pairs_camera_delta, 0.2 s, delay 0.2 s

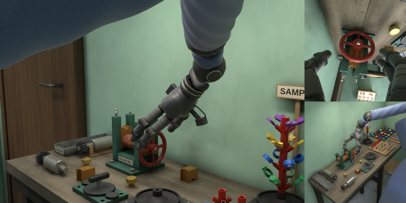R 12 89 929, -46 65 60, -67 20 -72, 121, tips 0 -73 177, 15 71 178, -15 71 178. Camera 1172, -1 -99 -15

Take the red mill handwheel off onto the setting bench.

position x=+0 y=+20 z=+3 rotation rx=+0.5 ry=+0.0 rz=+0.0 grip=+1 thumb thumb_x=+0 thumb_y=+0 thumb_z=+0 index index_x=+0 index_y=+1 index_z=+0 middle middle_x=+0 middle_y=+0 middle_z=+0
